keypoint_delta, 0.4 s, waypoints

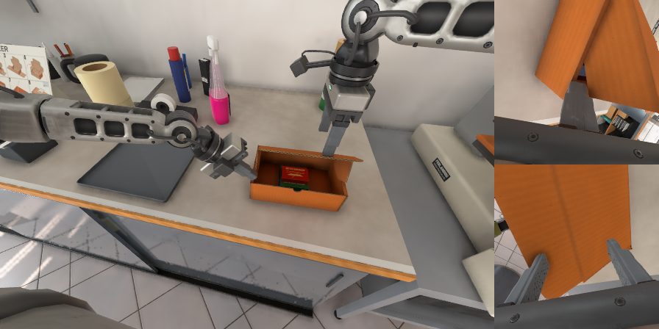R 170 249 324, 0 100 0, 17 0 98, 74. L 12 370 326, 68 73 6, 72 -69 4, 0. Base. Head 14 46. Camera 460, 0 71 70, 100 0 0

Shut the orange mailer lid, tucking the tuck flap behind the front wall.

R499545487500500507499499498 L502505499498502499498502499 B500500500
